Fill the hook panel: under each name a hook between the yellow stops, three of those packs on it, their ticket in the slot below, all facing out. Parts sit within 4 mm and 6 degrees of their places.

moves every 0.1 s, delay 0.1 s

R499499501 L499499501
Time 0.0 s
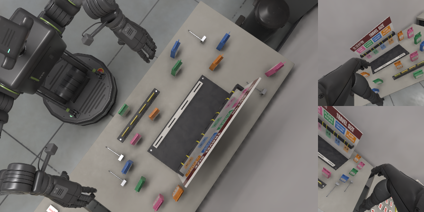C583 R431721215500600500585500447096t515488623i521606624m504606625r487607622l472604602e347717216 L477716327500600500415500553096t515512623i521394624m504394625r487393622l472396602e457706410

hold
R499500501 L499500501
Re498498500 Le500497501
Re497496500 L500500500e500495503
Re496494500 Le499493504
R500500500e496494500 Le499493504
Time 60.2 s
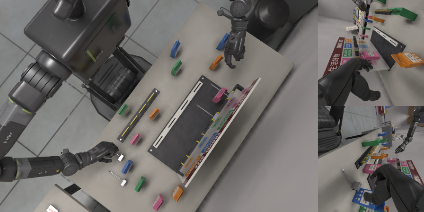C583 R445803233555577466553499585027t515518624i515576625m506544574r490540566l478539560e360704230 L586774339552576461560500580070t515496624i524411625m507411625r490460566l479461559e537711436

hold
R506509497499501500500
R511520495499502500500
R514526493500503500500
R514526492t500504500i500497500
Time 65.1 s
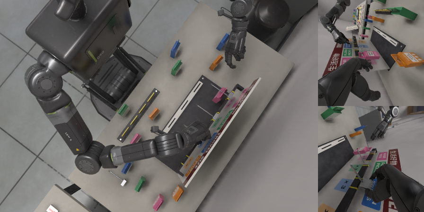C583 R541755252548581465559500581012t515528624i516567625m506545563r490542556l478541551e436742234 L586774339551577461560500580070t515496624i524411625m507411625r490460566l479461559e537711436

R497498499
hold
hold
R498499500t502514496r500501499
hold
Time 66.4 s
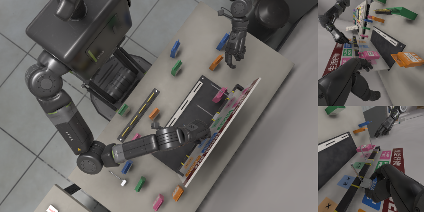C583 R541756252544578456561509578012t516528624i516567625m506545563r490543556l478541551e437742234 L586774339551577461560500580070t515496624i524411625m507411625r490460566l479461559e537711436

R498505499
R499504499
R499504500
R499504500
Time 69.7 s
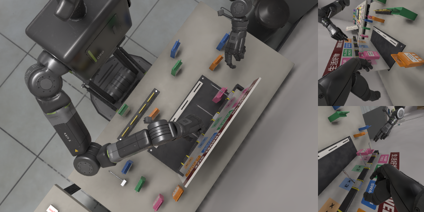C583 R534750257544578456561509578027t515518624i515575625m506544574r490541564l478539558e435741233 L586774339551577461560500580070t515496624i524411625m507411625r490460566l479461559e537711436

hold
hold
R498499500
Rt500496500i501505501m499500504
Rt500488501i503513502m499502521
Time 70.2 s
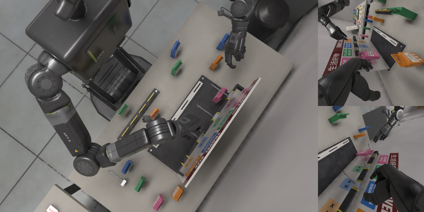C583 R533749257544579456561509578027t515518624i515576625m506544574r490541566l479539559e435741232 L586774339551577461560500580070t515496624i524411625m507411625r490460566l479461559e537711436

Rt500478501i504523501m498522542
Rt500478500i507523499m500555545
Rt500482497i506513498m501553529
Ri504507498m502541508
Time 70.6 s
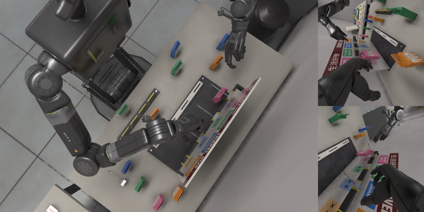C583 R533749257544579456561509578069t515497626i520599626m504564617r490541566l479539559e435741232 L586774339551577461560500580070t515496624i524411625m507411625r490460566l479461559e537711436

Rm501518500
hold
Rt500499500
hold
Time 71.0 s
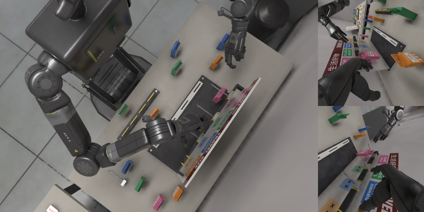C583 R533749257544579456561509578096t515488623i523606624m506606626r490541566l479539559e435741232 L586774339551577461560500580070t515496624i524411625m507411625r490460566l479461559e537711436

hold
hold
R489498487499500499500t500510501i500496501m500496499
R478497473499499498500t500515501i500490501m500490499
R468498461500498497500t500515501i500488501m500488500
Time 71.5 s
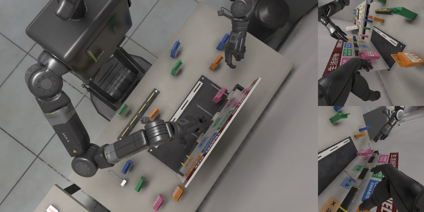C583 R531749254544578456561510578096t515493624i523603625m506604625r490541566l479539559e433741232 L586774339551577461560500580070t515496624i524411625m507411625r490460566l479461559e537711436

R463501456500497496500t500506500i500488500m500488500
R460506455500497496500t500503500i500496500m500494500
R458511457500497496500t500502500m501500500
R458517461500497496500t500501500i500498500m500498500
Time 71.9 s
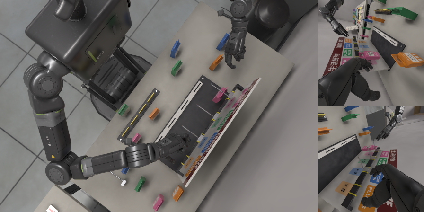C583 R516751237550575458559506581073t515503624i523591625m506591625r490541566l479539559e412738226 L586774339551577461560500580070t515496624i524411625m507411625r490460566l479461559e537711436

R458523464499497496500
R456527469499497496500
R454529473500497496500
R452530480500497496500e447480511
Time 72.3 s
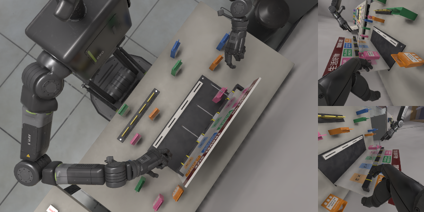C583 R499760223556572459555504583070t515504624i523589625m506589625r490541566l479539559e387733226 L586774339551577461560500580070t515496624i524411625m507411625r490460566l479461559e537711436

R451530486499497496500
R453529493
R455527498500498498500e466468508
R459525501
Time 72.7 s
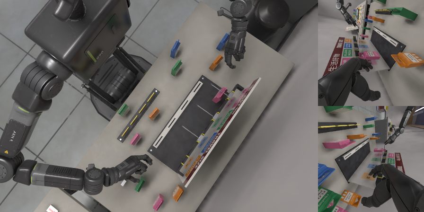C583 R480772218561569461553501585070t515504624i523589625m506589625r490541566l479539559e368723230 L586774339551576461560500580070t515496624i524411625m507411625r490460566l479461559e537711436

R462523501500499499500
R465522502500499499500
R469519501500499499500
R476515500500499499500
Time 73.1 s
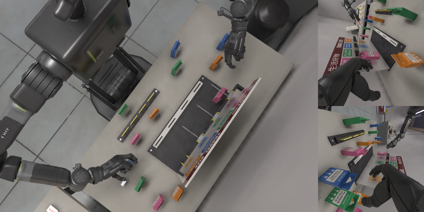C583 R465781219563568462551500586070t515504624i523589625m506589625r490541566l479539559e358716235 L586774339551577461560500580070t515496624i524411625m507411625r490460566l479461559e537711436

R485509500
hold
hold
hold
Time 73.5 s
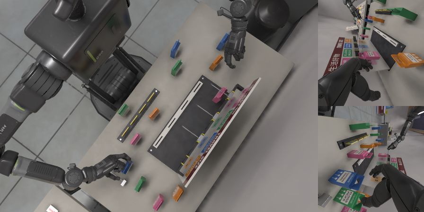C583 R459784219564567463551500586070t515504624i523589625m506589625r490541566l479539559e353719240 L586774339552576461560500580070t515496624i524411625m507411625r490460566l479461559e537711436

hold
hold
R502500501
R503500501
hold
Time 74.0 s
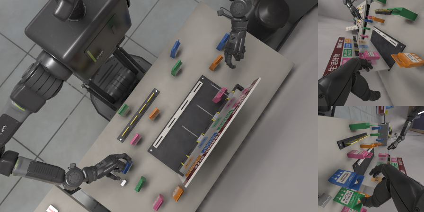C583 R460784219564567463551500586070t515504624i523589625m506589625r490541566l479539559e353719240 L586774339552576461560500580070t515496624i524411625m507411625r490460566l479461559e537711436

hold
hold
R499513500500499500500
R499527500500497500500
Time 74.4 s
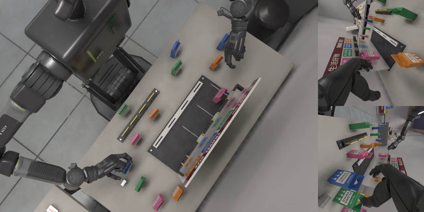C583 R460785219564567463551500586070t515504624i523589625m506589625r490541566l479539559e354719239 L586774339552576461560500580070t515496624i524411625m507411625r490460566l479461559e537711436

R500536500
R500535500t500503500i500497500m500497500
R500528500t500509500i500492500m500492500
R500519501t500503500i500499500m500499500
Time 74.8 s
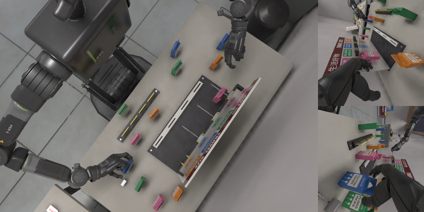C583 R460799219565567464548500588067t515505624i523587625m506588625r490541566l479539559e356731243 L586774339552576461560500580070t515496624i524411625m507411625r490460566l479461559e537711436

R500509500t500507500i500497500m500497500r500500499l500500499
R500503500t500503500i500496500m500496500r500500501l500501500
Rt500505500i500495500m500495500l500500501
Ri500495500m500495500r500500501l500500501
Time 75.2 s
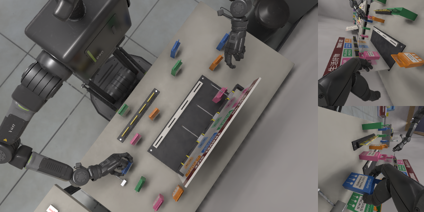C583 R460802219565567464548500588055t515512624i523582625m506582625r490541566l479539559e357735245 L586774339552576461560500580070t515496624i524411625m507411625r490460566l479461559e537711436

Rt500504500i500499500m500499500
Rt500509499i500497499m500497499r500500497l500500498
Rt501515498i500495499m500495499l501500497
Rr500500497
Rt501515498i500492500m500492499r500500497l501501497
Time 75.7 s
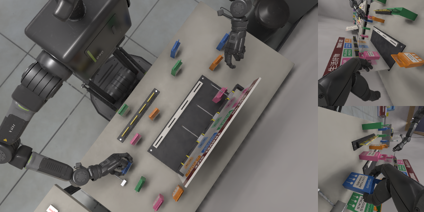C583 R460802219565567464548500588051t515515624i524581625m506581625r490540564l479539558e357735245 L586774339552576461560500580070t515496624i524411625m507411625r490460566l479461559e537711436

R500499499i499491500r500500497
R499499499r500500497l501500498
Rt500513499r500500497l500500498
Rt500512499i500493499m500494499l500500498
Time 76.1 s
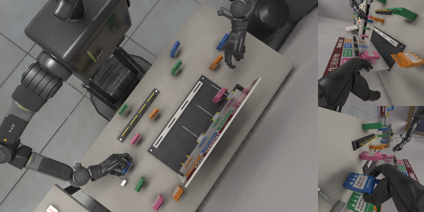C583 R460802219565567464548500588050t516515624i523580626m506580625r490540561l479540555e357735245 L586774339552576461560500580070t515496624i524411625m507411625r490460566l479461559e537711436

Rt500512499i500494499r500501497l500500498
Rt501511499i500495499m500495499l500501498
R502493500t501515498i499494499m500494499r500501498
R504482502i499493500r500501498l500501499e497484491
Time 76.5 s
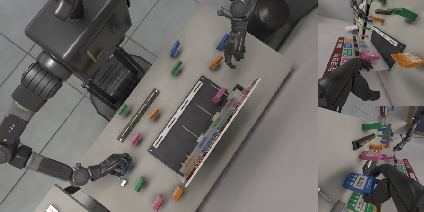C583 R460802219565567464548500587051t515514624i524580625m506580625r490541558l479540552e357735245 L586774339552576461560500580070t515496624i524411625m507411625r490460566l479461559e537711436

R514476508t501516498m500493499l500501499
R530479517500501500500r499501499
R543484524
R547487526500501500500
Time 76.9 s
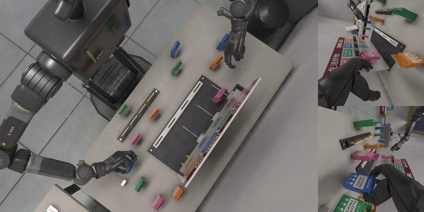C583 R468794224565567464549500587050t515515624i524580626m507580625r490542556l478542551e358730240 L586774339552576461560500580070t515496624i524411625m507411625r490460566l479461559e537711436

R549488527500501500500
R548488527500501500500
R548488529500502499500
R545488531
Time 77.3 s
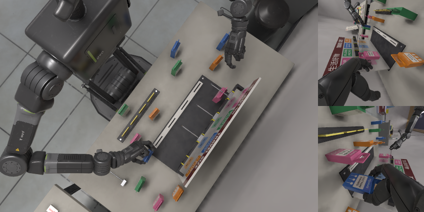C583 R488789234564567462550501586050t515515624i524580626m507580625r489542556l478542551e370734234 L586774339552577461560500580070t515496624i524411625m507411625r490460566l479461559e537711436

R542488535501503500500
R538487539500504500500
R532486542500505500500
R526483544500504500500e533539531
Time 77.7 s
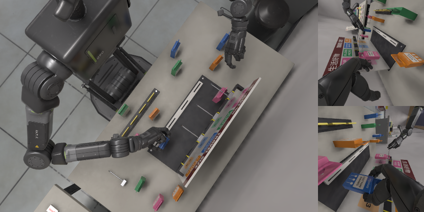C583 R505785249563567460554500584050t515515624i524580626m507580625r489542556l478542551e385749238 L586774339552577461560500580070t515496624i524411625m507411625r490460566l479461559e537711436

R522482546500504500500e533535532
R519481545500503500500e533529531
R518485533500503499500
R517493512
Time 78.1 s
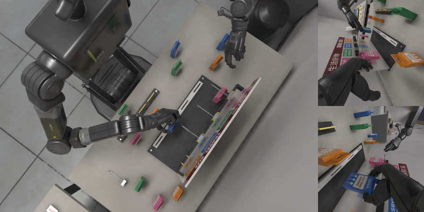C583 R514778268560567457558500581050t515515624i524580626m507580625r489542556l478542551e399764250 L586774339551577461560500580070t515496624i524411625m507411625r490460566l479461559e537711436

R512500498
R506501495
hold
hold
